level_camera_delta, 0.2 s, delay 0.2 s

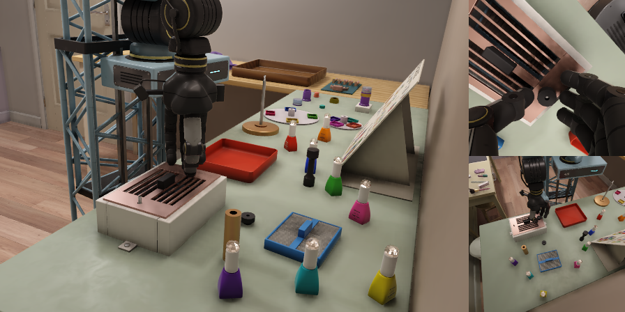R -74 313 773, -1 100 1, -23 -1 97, 35, tips 0 -30 175, 30 26 178, 0 28 178, -30 27 178. Camera 407, 2 36 93, 100 -6 0

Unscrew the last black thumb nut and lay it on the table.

R500500500500596500499t500500500i500500499m500500500r500500500
